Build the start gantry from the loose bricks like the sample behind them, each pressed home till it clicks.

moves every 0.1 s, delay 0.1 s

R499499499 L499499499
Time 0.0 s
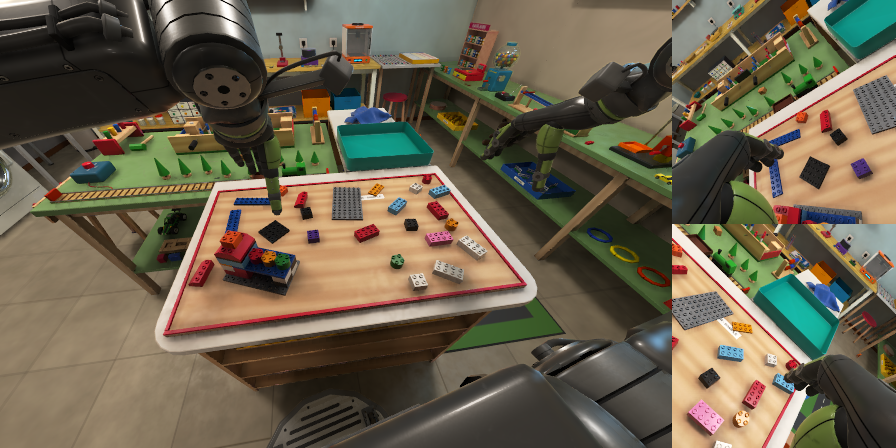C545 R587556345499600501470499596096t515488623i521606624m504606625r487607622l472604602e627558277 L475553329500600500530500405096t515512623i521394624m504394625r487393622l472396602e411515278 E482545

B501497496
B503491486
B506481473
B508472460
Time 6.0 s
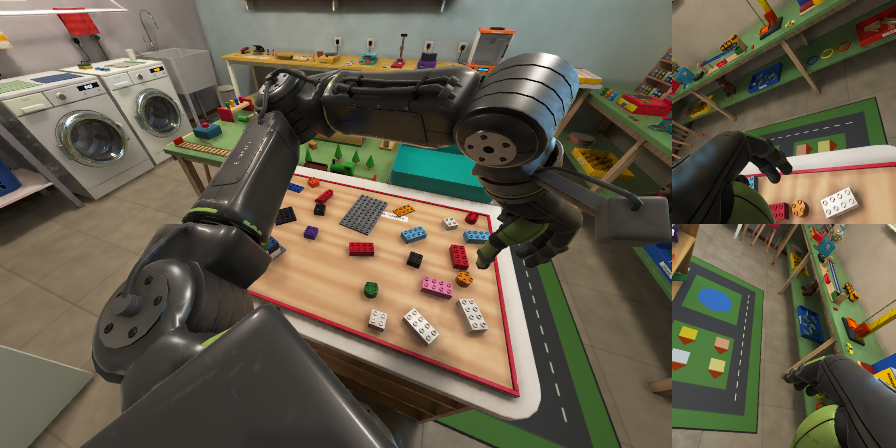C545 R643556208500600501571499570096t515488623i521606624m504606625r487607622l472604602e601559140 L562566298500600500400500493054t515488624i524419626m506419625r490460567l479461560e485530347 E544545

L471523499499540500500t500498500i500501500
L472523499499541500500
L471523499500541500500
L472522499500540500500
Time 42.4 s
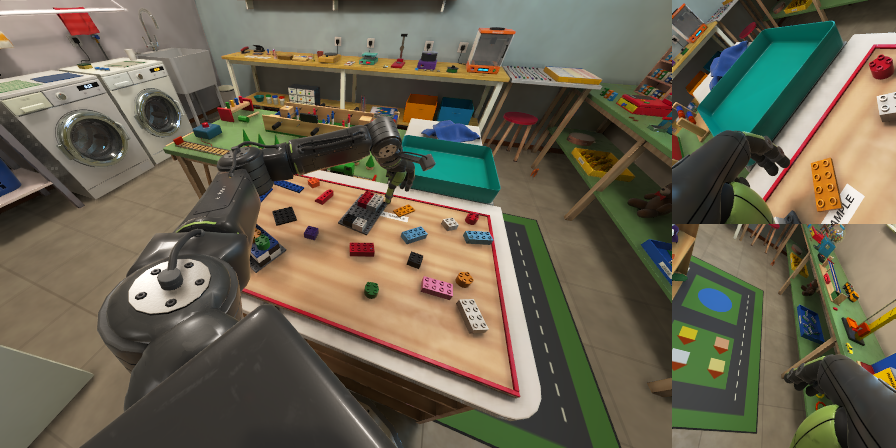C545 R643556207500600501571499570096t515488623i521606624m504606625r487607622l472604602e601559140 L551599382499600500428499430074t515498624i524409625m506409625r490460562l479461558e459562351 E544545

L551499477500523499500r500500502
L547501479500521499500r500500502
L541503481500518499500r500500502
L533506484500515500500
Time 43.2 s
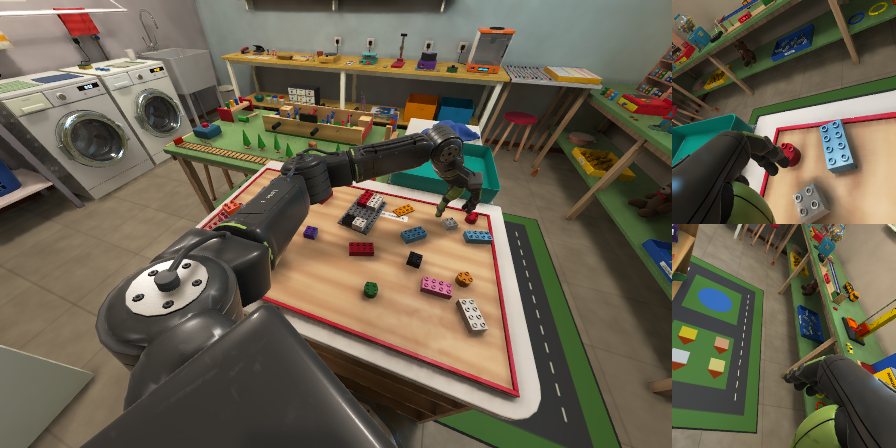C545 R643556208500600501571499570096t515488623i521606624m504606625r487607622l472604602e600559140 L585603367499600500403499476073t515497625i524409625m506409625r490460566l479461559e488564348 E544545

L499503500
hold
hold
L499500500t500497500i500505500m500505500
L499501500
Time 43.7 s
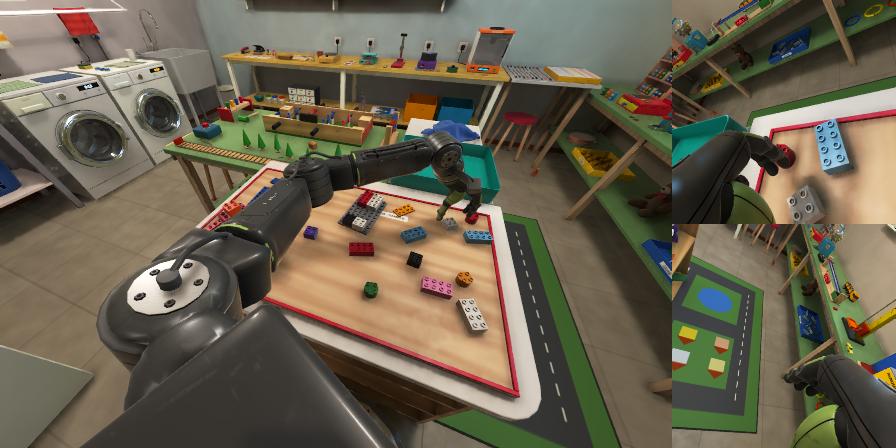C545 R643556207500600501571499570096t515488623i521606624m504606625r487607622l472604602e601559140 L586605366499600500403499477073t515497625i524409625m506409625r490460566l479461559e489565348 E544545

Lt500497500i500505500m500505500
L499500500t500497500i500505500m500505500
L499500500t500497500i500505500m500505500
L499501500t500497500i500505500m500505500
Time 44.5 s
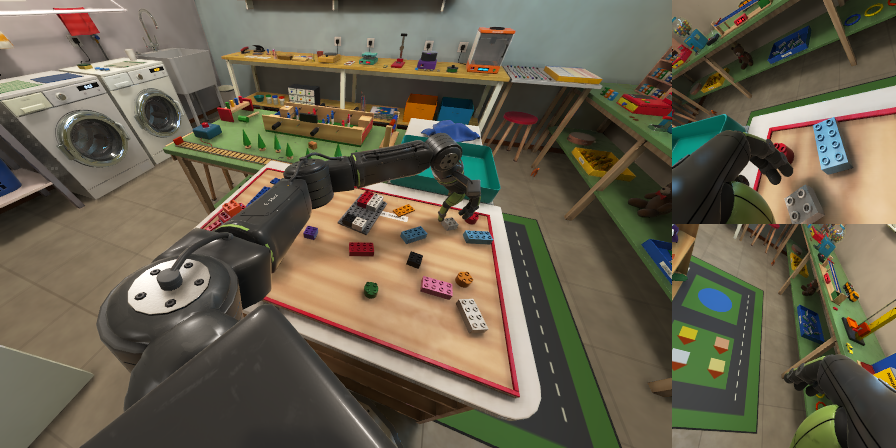C545 R643556207500600501571499570096t515488623i521606624m504606625r487607622l472604602e601559140 L586607366499600500403499477054t515490625i524422625m506421625r490460566l479461559e489566347 E544545

L499507500t500496500i500505500m500505500
L499511500t500496500i500505500m500505500
L499511500t500495500i500505500m500505500
L499508500t500495500i500505500m500505500
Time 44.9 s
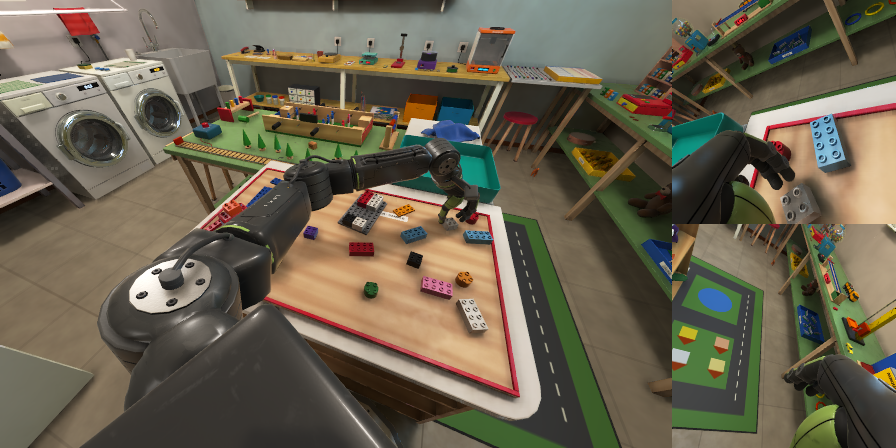C545 R643556208500600501571499570096t515488623i521606624m504606625r487607622l472604602e601559140 L586610366500600501403500477043t515486625i524428625m506428625r490460566l479461559e488568347 E544545

Lt500494500i500505500m500505500
Lt500494500i500505500m500505500
L498499500t500494500i500505500m500505500
Lt500498500i500506500m500505500
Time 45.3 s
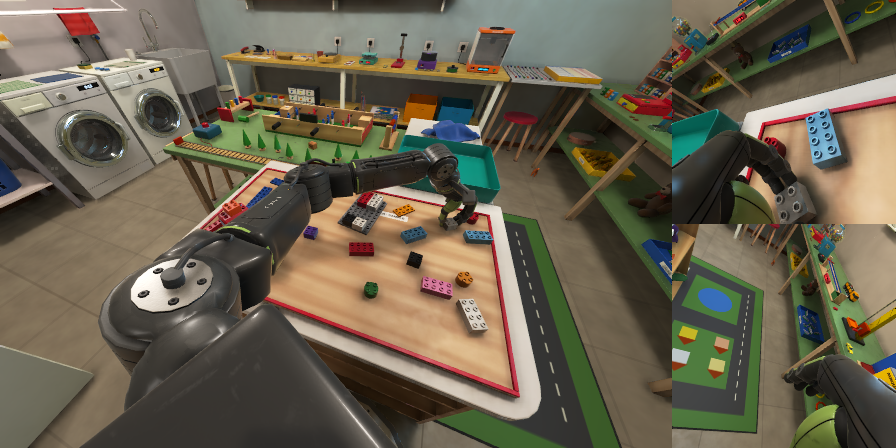C545 R643556207500600501571499570096t515488623i521606624m504606625r487607622l472604602e601559140 L586612366500600501403500477031t515480625i524434626m506434625r490460566l479461559e488569347 E544545

Lt500493499i499503499m500502499
Lt501482495i498507497m500506497r500500498l500500498
Lt503471491i498511496m500510495r500500497
Lt503470490i498514495m499512494l501500497
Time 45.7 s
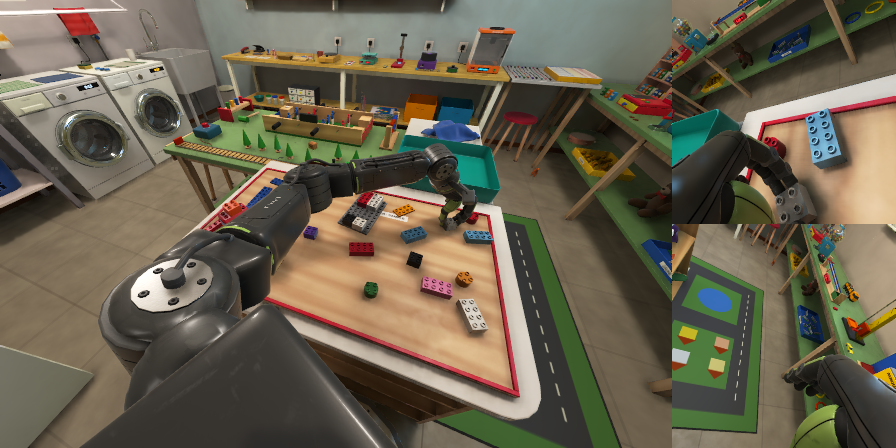C545 R643556208500600501571499570096t515488623i521606624m504606625r487607622l472604602e601559140 L586612366500600501403500477027t515478625i524436625m506436625r490460565l478461559e488569347 E544545

Li498516495m499514494r500500497
Lr500500497l501499498
L499498500l501499498
L498492500500499500500r500500497l500500498
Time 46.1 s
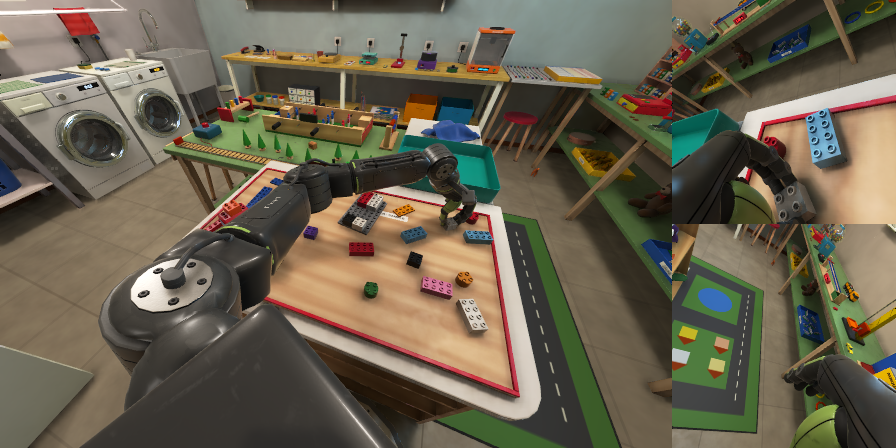C545 R643556207500600501571499570096t515488623i521606624m504606625r487607622l472604602e601559140 L586612366500600501403500477026t515476624i524436625m506435625r490460562l479460556e488569347 E544545

L494484500500498500500l500500498
L478478500500493500500e478489507
L461476501500488500500r500499498l500499498e462487510
L448479503500484500500
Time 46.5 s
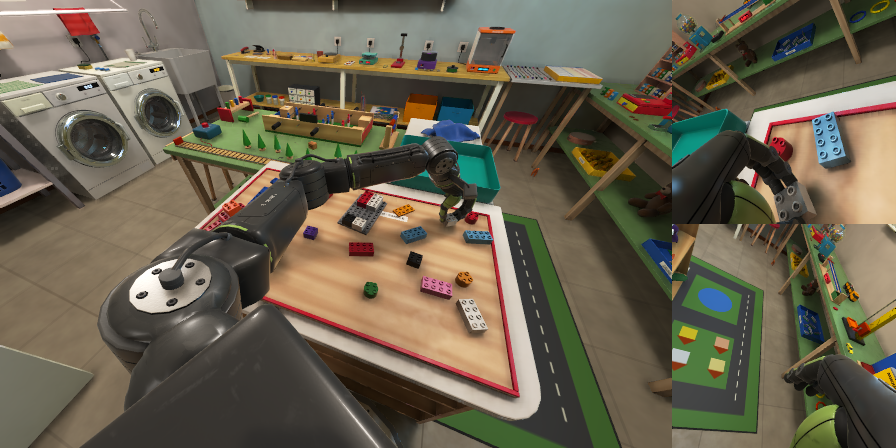C545 R643556207500600501571499570096t515488623i521606624m504606625r487607622l472604602e600559140 L582607366500600501404500472026t515476624i524436626m506435625r490460559l479460553e484566349 E544545

L441483503499483500500
L438487503499482500500r499499499l500499499
L438490502500481500500
L437492502500481500500
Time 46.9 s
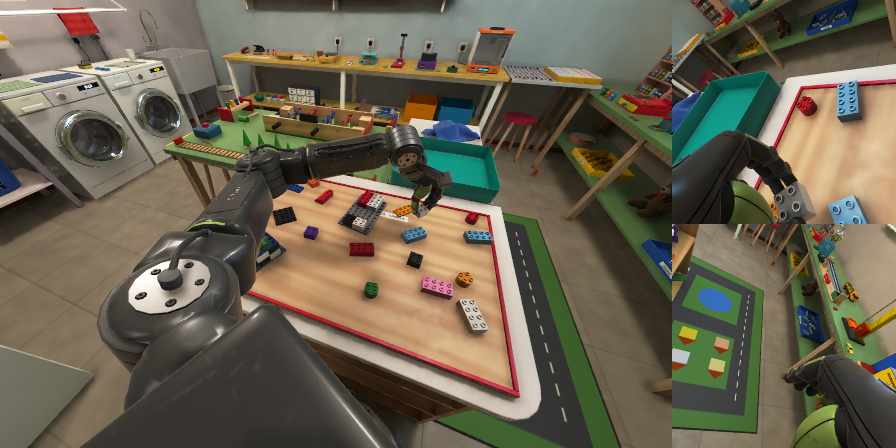C545 R643556207500600501571499570096t515488623i521606624m504606625r487607622l472604602e601559140 L559599368500600501414501449026t515476624i524436626m506435625r490459557l479459552e462563351 E544545

L437493502499481500500r500499499
L440495503499482500500
L445498503500484500500
L452502502500486501500
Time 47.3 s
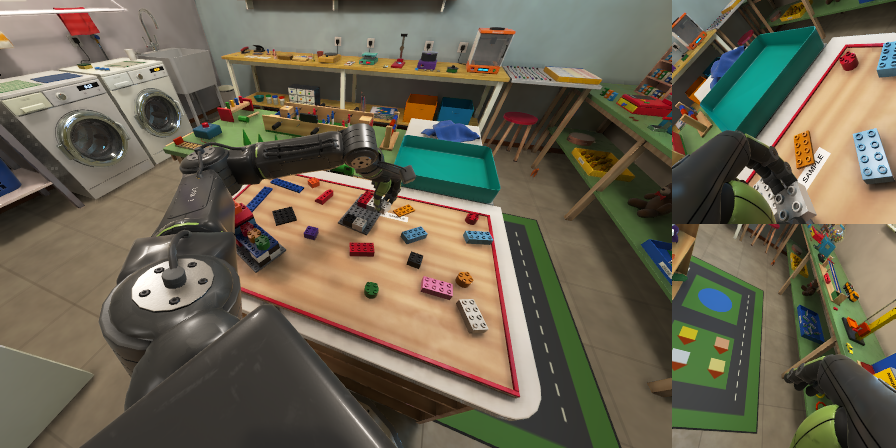C545 R643556208500600501571499570096t515488623i521606624m504606625r487607622l472604602e601559140 L533597369501600501431502427026t515476624i524436626m506435625r490458556l478458551e439560347 E544545

L459505501499488501500
L471509501499491500500
L481512501500493500500
L491512501
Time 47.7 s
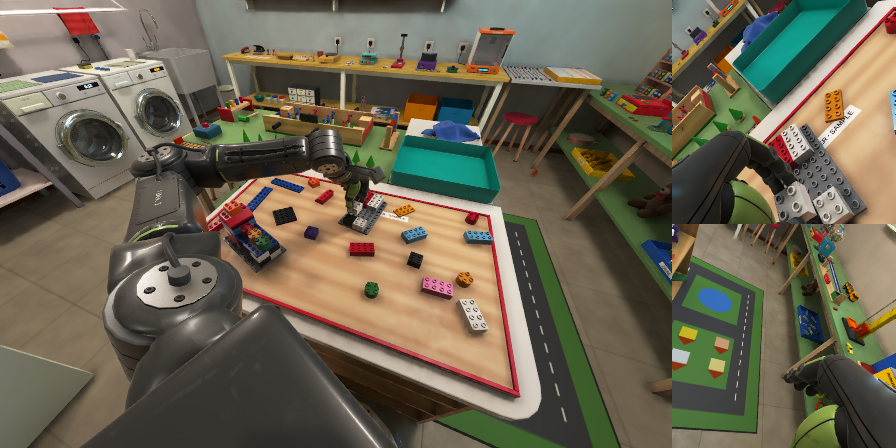C545 R643556208500600501571499570096t515488623i521606624m504606625r487607622l472604602e601559140 L515599370501600501445502416026t515476624i524436626m506435625r490458556l478458551e425556340 E544545

L497508501
L500504500
L500501500
hold
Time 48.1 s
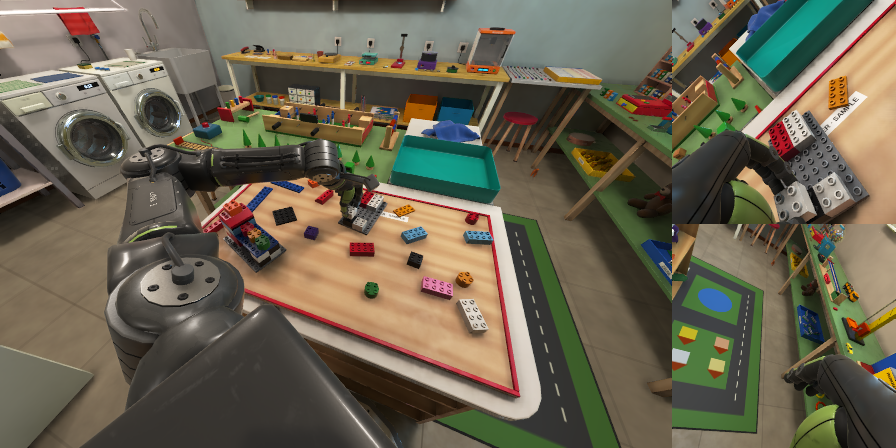C545 R643556208500600501571499570096t515488623i521606624m504606625r487607622l472604602e601559140 L513603370501600501448501414026t515476624i524436626m506435625r490458556l478458551e423556339 E544545

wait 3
L500499501
hold
hold
L500500500
hold
hold
L501503500
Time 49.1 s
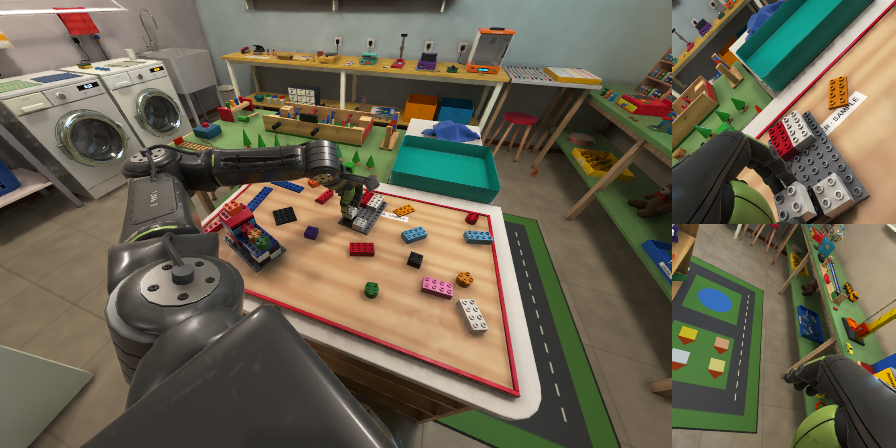C545 R643556208500600501571499570096t515488623i521606624m504606625r487607622l472604602e601559140 L513603370501600501448501415026t515476624i524436626m506435625r490458556l478458551e423556339 E544545

L502505500500500499500
L501505500
L500504500
L500505500
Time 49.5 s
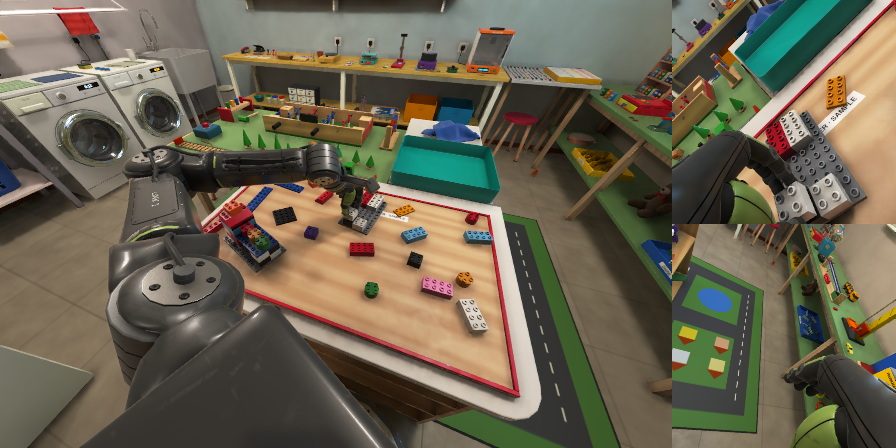C545 R643556208500600501571499570096t515488623i521606624m504606625r487607622l472604602e601559140 L513604370501600501448502415026t515476624i524436626m506435625r490458556l478458551e423557339 E544545

L500506500
L499505500
L499505500
hold
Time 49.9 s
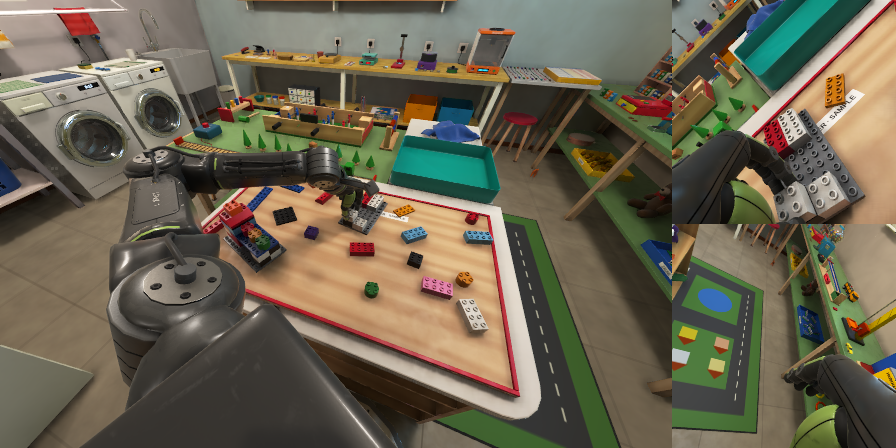C545 R643556208500600501571499570096t515488623i521606624m504606625r487607622l472604602e601559141 L514606370502600502448502415026t515476624i524436625m506436625r490458556l478458551e423557340 E544545

hold
L498509499499500501500t502468489i498517494m499515494r500499500
L498515499t503465487i498519493m499517493
L497518498498499502500t503464487
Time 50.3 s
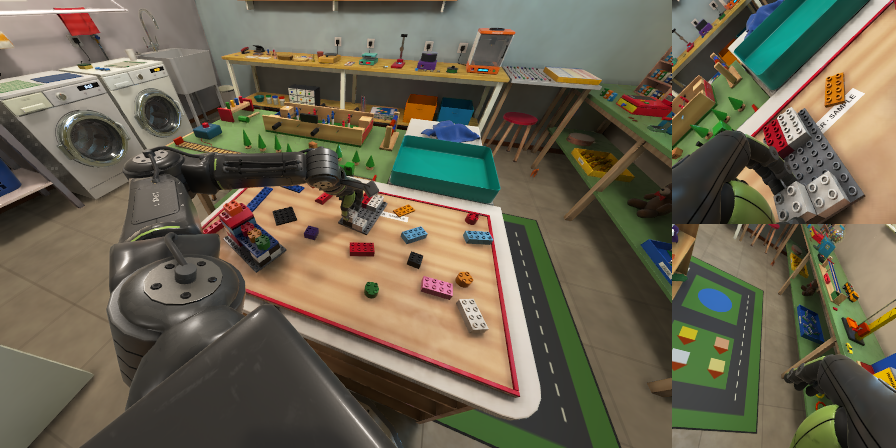C545 R643556208500600501571499570096t515488623i521606624m504606625r487607622l472604602e601559141 L513606370502600502448502414025t515476624i524436625m506436625r490458556l478458551e423557339 E544545

L496522498t504463486
L496522498t504464486
hold
hold
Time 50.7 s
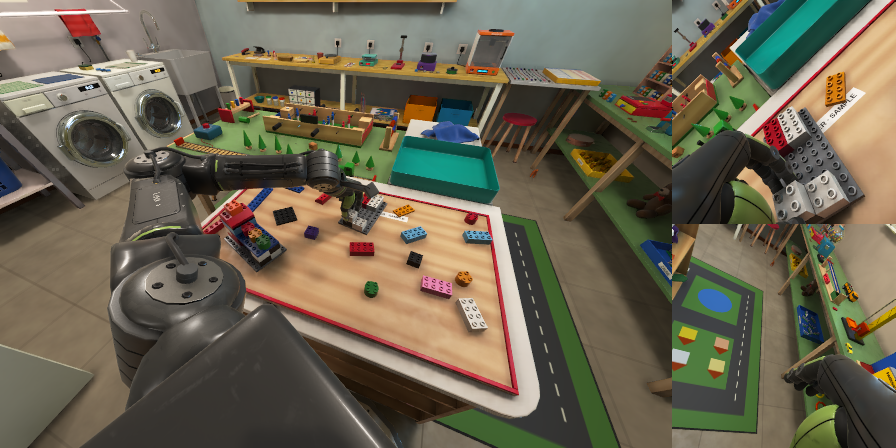C545 R643556208500600501571499570096t515488623i521606624m504606625r487607622l472604602e601559142 L513607371502600502449503414025t515476624i525436625m506436624r490457556l478458551e423558340 E544545

L498510499498501502500t502481495i498510497m500509497
L500500500499501501500t500500501i500500501m500501500
L500498500t500502500i500498500m500498500
L500498500t500503500i500496500m500496500
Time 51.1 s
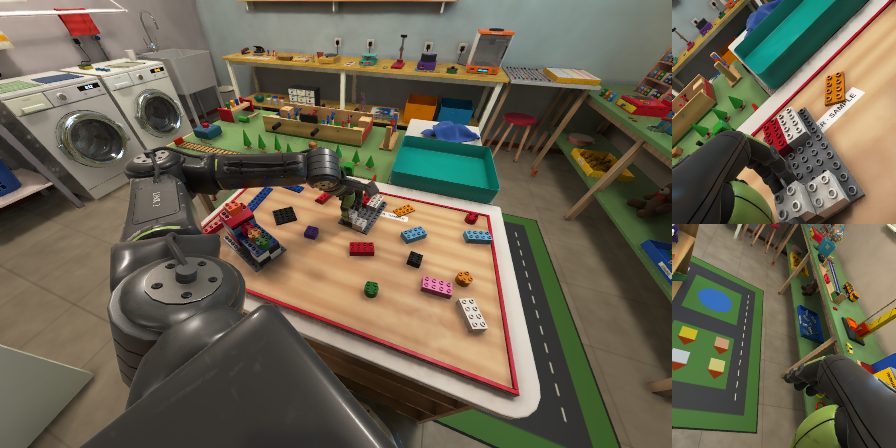C545 R643556208500600501571499570096t515488623i521606624m504606625r487607622l472604602e601558141 L513606370501600502448502414027t515477624i525435626m506435625r490457556l478458551e423557340 E544545

L500491500t500508499i500487499m500489500r500501502l500501501
L502482498t500511499i499485499m500487500r500502504l500500503
L514477487500499500500t500506500i499490500r500501503l500501503e513497509
L529478474r500501506l501502506
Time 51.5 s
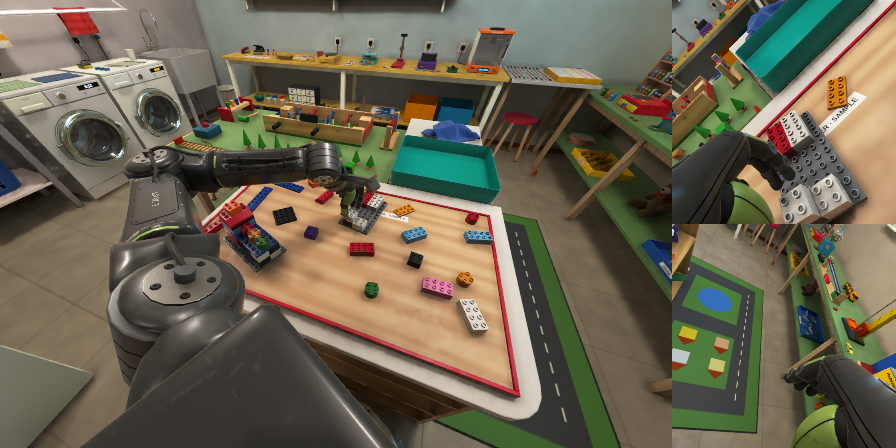C545 R643556208500600501571499570096t515488623i521606624m504606625r487607622l472604602e601559140 L514602370501600502448502414045t515485624i525424625m506425625r490458558l478459552e424557340 E544545

L543485463500499501500
L550495457499498501500t500499500r500501505l500500503
L550502456499498501500r500500502l500500502
L546505459499498501500r500500502
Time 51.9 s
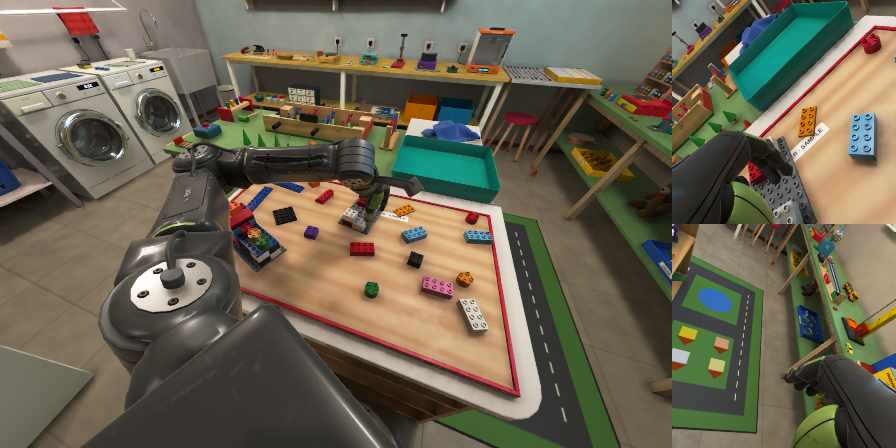C545 R643556208500600501571499570096t515488623i521606624m504606625r487607622l472604602e601559140 L530596355501600501450501413052t515487624i524420625m506420625r490459564l479461558e443560348 E544545

L539507465e558508506
L532510471500499500500e548506501
L524513478500499500500
L516515485
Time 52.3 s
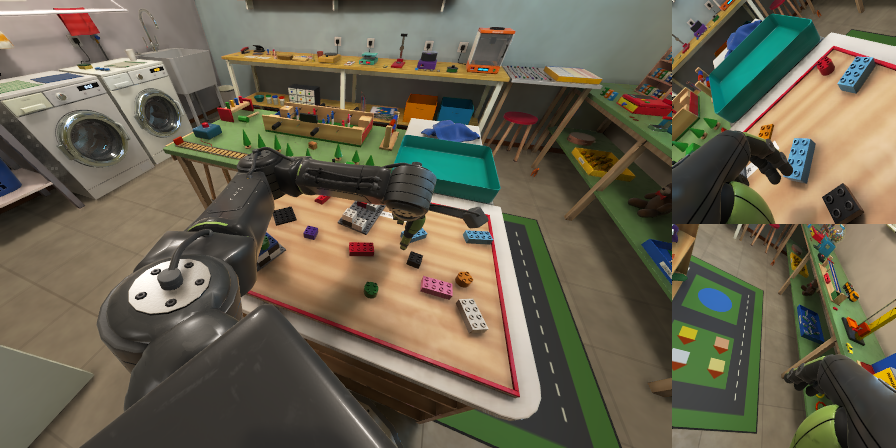C545 R643556208500600501571499570096t515488623i521606624m504606625r487607622l472604602e601559140 L547600339499600501452500412051t515486624i524420625m506420625r490459566l478461559e468564351 E544545

L507513493
L501509498
hold
L499501500
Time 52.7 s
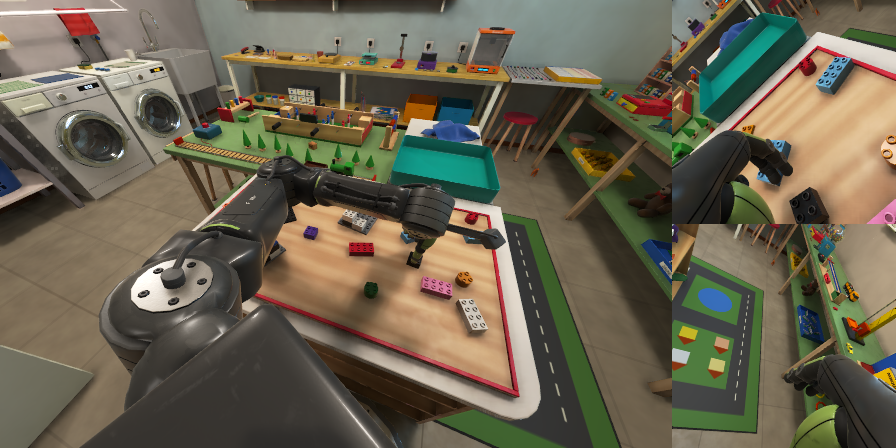C545 R643556208500600501571499570096t515488623i521606624m504606625r487607622l472604602e601559140 L552605335499600500453500412051t515486624i524420625m506420625r490459566l478461559e474567350 E544545

hold
hold
L499509500500499500500t500495501i500505500m500504501
L499517499
